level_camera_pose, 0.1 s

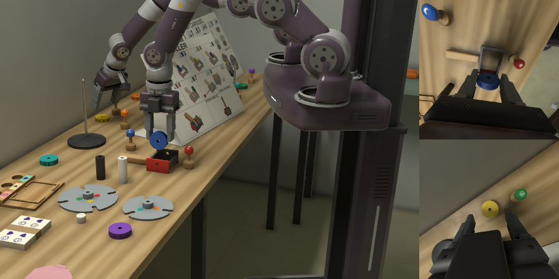R -334 574 1795, -31 91 28, 68 0 73, 68. L -120 544 1425, 1 100 0, 96 -1 -28, 49. Base. Camera 643, 1 36 93, 100 -2 0
R417643699469591528568500573068 L470636606501600500596499472049 B500500500

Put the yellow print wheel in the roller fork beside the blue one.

R416644699 L470637606501600500596499472045
